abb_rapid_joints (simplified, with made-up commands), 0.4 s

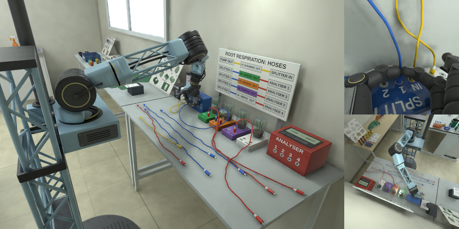R joints 8 73 53 75 -45 45 -50, 827 365 47, 1 34 -94, -6 94 34, 0, tips 0 -15 159, 30 96 176, 0 8 160, -30 96 175. Torso joints 605. Base. Camera -23 -838 659, 46 78 -43, 86 -51 0
MoveAbsJ [8.5,73.5,52.7,75.0,-44.8,45.1,-50.0], v10, fine, tool0;
g_MoveTo 0.0;
Set_thumb [0.0,-14.7,158.5];
Set_index [30.3,96.2,176.0];
Set_middle [0.0,7.9,160.4];
Set_ring [-30.3,95.7,175.4];
Set_torso [605.4];
Set_base [0.0,0.0,0.0];

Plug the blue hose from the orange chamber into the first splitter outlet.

MoveAbsJ [8.0,74.2,53.0,72.7,-44.6,46.2,-51.4], v30, fine, tool0;
g_MoveTo 0.5;
Set_thumb [0.0,-1.7,150.5];
Set_index [30.3,94.6,176.7];
Set_middle [0.0,-11.0,147.4];
Set_ring [-30.3,94.8,176.5];
Set_base [-0.2,0.0,0.0];
